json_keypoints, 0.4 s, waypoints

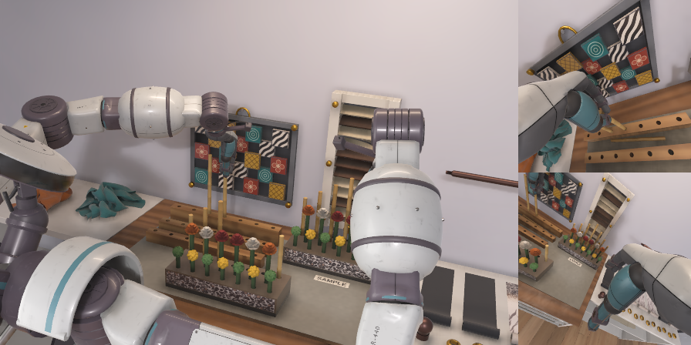R 488 -627 370, 0 0 -100, 100 0 0, 119, tips 21 -14 152, 30 130 154, 6 130 155. L 886 -107 232, 0 0 -100, -97 -25 0, 0, tips 23 -48 152, 30 -67 150, 6 -69 149. Base. Camera -540 -725 860, 87 31 -38, 36 -93 5
{"right": {"points": [488.1, -627.1, 490.1, 418.6, -627.1, 370.2, 557.6, -627.1, 370.1], "thumb": [21.3, -13.6, 151.9], "index": [29.9, 129.6, 153.6], "middle": [5.7, 130.3, 154.5]}, "left": {"points": [885.9, -107.0, 351.9, 876.6, -109.7, 231.9, 896.0, -104.8, 231.9], "thumb": [22.6, -47.7, 152.3], "index": [30.4, -67.0, 149.9], "middle": [5.9, -69.2, 149.3]}, "base": [0.0, 0.0, 0.000]}

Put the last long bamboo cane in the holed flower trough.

{"left": {"points": [884.8, -108.0, 434.4, 875.5, -110.8, 314.4, 895.1, -105.8, 314.4], "thumb": [22.6, -50.7, 151.4], "index": [30.4, -66.1, 149.7], "middle": [5.9, -67.1, 148.3]}, "base": [0.0, 0.1, 0.000]}
